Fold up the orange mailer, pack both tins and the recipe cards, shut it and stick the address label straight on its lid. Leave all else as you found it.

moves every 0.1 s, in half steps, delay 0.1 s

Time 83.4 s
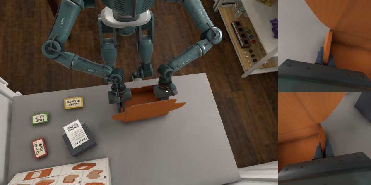C567 R499751324511582444402499478009e422694377 L557755335512583445402500479009e608697411

hold
hold
R502512500501500496507
R500526500e500506502
R498538502500502500500
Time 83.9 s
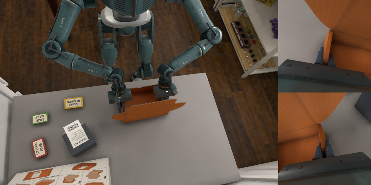C567 R499751324512582444402499478009e422694377 L557755335512583445402500478009e608697411

R496550501
R495552503
R495548503
R495546503
R495548503504502501500
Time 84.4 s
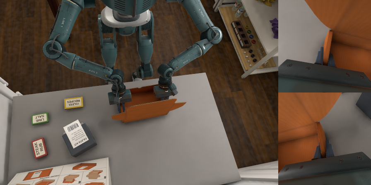C567 R499754323512581442402499478010e422695377 L557755336512583445402500478009e608697411

hold
R493544503502502500507
hold
hold
hold
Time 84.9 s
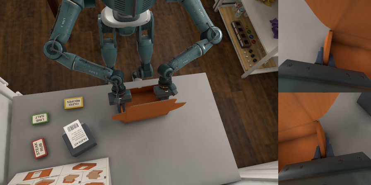C567 R499755324511582444402499479010e423695377 L557755336512583445402500478009e608697411

hold
hold
hold
R501504496500500500500 L501504496500500500500
hold
hold
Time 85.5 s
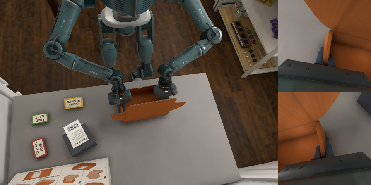C567 R499755323511583445402499478010e423695377 L557755335512583445402500478009e609697411

hold
hold
R500500500500500500500 L500500500
hold
hold
hold
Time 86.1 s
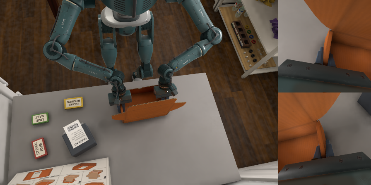C567 R499755324511583446402499478010e423695377 L557754335512582445402500478009e609697411

R500502498500500500514 L500502500500500500515
hold
hold
hold
R498502500498502500500 L500502500
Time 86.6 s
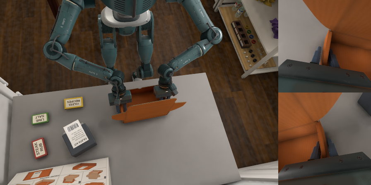C567 R500755323511583446402499478024e423695377 L557754335512583445402500478024e608697411

R497486503496502499500 L499488504
R495468511 L497466512
R493438521502500500500 L493436521502500500500
R491416531508498500500 L491416531506500501500
R487410542510498500500 L493410541510500502500
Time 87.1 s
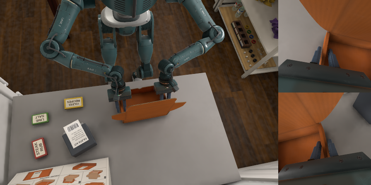C567 R498743327512584447402500478024e419690376 L556742339512584446402500478024e611693411

R483418550512498503500e474456496 L493418550512500503500e519460498
R488448536508500502500 L496448538
hold
R498500502 L502500502
hold
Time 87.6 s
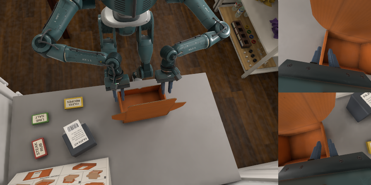C567 R496732334511586451402500478024e416685376 L555731346511586451402500479024e614688411

B500500501
B503497509
B507494524
B511491537
B511491538
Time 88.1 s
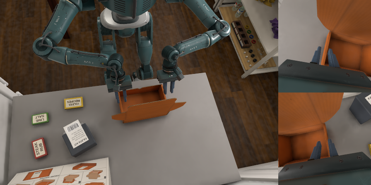C567 R502732331514586452404500472024e420685368 L560731347514586451404500473024e615688415

B507493524
hold
hold
hold
hold
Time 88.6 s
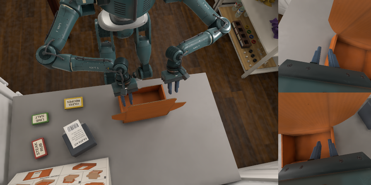C567 R506732329516586452405500468024e422685363 L564731348516586452405500469024e616688418

hold
hold
R460486487500500500517 L513498511502500501497
R422472475500500500533 L527496521504500501495
R401464468 L533494528
R401464468500500500535 L533494528504502501500
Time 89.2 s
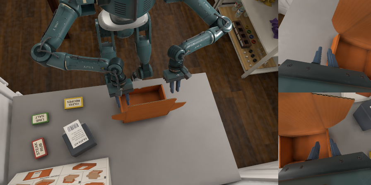C567 R496728326516587453405500468042e411681367 L568731350515587453405500469019e619687422

R401466468 L536496526504502501500
R404466466498500499527e430470547 L534496526504502501496
R400472465498498499500e433472552 L533496528504500501500
R397480462496498499510e441474552 L533496528504500501497
R392492456494498498500 L534496526504502501500
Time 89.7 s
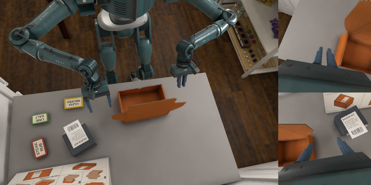C567 R470720317517586452405500467084e392674380 L576729357514589456405500470012e626684432

R391498454494496498500 L534494526504502501500
R387504453494496498500 L534494526504500501500
R388506451492496498500 L533496528506500502497
R388508451492496499500 L534496526
R388512451492494499500 L534494526504502499500
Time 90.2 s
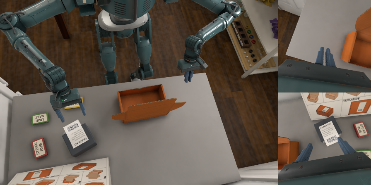C567 R441720305521583449407501464084e382672393 L585728364512590459404499471008e631681442

R392524450492496498500 L533494528504502499500
R395536449492496498500 L534494526504500501500
R401546449 L534496526504500501500e512478540
R404552447496498501500 L534496526504500501492
R404556447496498501500 L534494526504502501500
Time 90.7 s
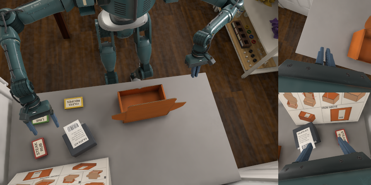C567 R414729292524580446408501460084e382674394 L594726371511592462404500472008e634677453

R409554451494498500500 L530496524504502501500
R442536471 L520498517504500501500
R480514489
L502500501
hold
